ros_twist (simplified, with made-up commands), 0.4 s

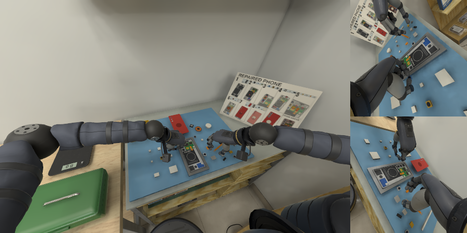R 372 -279 968, 1 -1 -100, 83 56 0, 30, tips 15 25 125, 23 69 125, 6 70 125, -10 40 66, -22 39 60. L 444 -100 935, 16 9 -98, -12 99 8, 1, tips 17 -35 107, 19 -57 109, 7 -43 66, -10 -41 60, -21 -40 54. Base. Camera 131 -21 1458, 71 -18 -68, -24 -97 0

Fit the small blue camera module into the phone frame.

right_twist: {linear: {x: 0.000, y: 0.000, z: 0.000}, angular: {x: 0.00, y: 0.00, z: 0.00}}
right_gripper: {position: 0.030}
right_thumb: {thumb_x: 0.000, thumb_y: 0.000, thumb_z: 0.000}
right_index: {index_x: 0.000, index_y: 0.000, index_z: 0.000}
right_middle: {middle_x: 0.000, middle_y: 0.000, middle_z: 0.000}
right_ring: {ring_x: 0.000, ring_y: 0.000, ring_z: 0.000}
right_little: {little_x: 0.000, little_y: 0.000, little_z: 0.000}
left_twist: {linear: {x: 0.009, y: -0.097, z: -0.021}, angular: {x: 0.12, y: -0.11, z: -0.02}}
left_gripper: {position: 0.000}
left_thumb: {thumb_x: 0.000, thumb_y: 0.000, thumb_z: 0.000}
left_index: {index_x: 0.000, index_y: 0.000, index_z: 0.000}
left_middle: {middle_x: 0.000, middle_y: 0.000, middle_z: 0.000}
left_ring: {ring_x: 0.000, ring_y: 0.000, ring_z: 0.000}
left_little: {little_x: 0.000, little_y: 0.000, little_z: 0.000}
cmd_vel: {linear: {x: 0.000, y: 0.000}, angular: {z: 0.000}}
